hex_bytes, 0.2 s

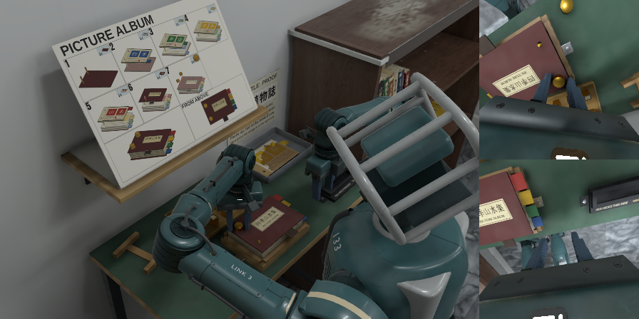R 218 859 990, 1 100 0, 68 -1 74, 46. L -2 896 900, -1 100 0, -99 -1 -14, 32. Base. Camera 970, 0 61 79, 100 0 0

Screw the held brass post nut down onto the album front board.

80080080080080080094B7FF8057FF80680A2C3B67800800800
